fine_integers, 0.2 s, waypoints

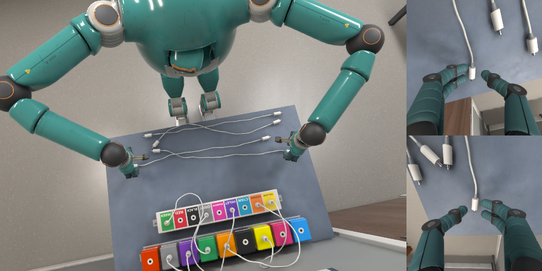R 430 -288 49, -3 -3 -100, 100 1 -3, 24, tips 0 -21 145, 12 20 147, -12 20 147. L 481 318 43, -2 4 -100, -93 36 3, 24, tips 0 21 145, 12 -19 146, -12 -20 146. Base. Camera 618 -48 992, -26 5 -97, 18 98 0
43020,-28848,4897,-22062,-22306,687,2398,0,-2099,14533,1152,2001,14660,-1152,2015,14654,48115,31773,4299,-17657,25875,662,2422,0,2136,14549,1152,-1942,14649,-1151,-2049,14645,0,0,0

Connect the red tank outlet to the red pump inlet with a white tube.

43020,-28854,4882,-22059,-22300,689,2415,0,-2125,14515,1152,1986,14653,-1152,2063,14617,46398,29705,5061,-18950,24977,671,2407,0,2197,14536,1151,-2006,14698,-1152,-2113,14646,-20,-5,1
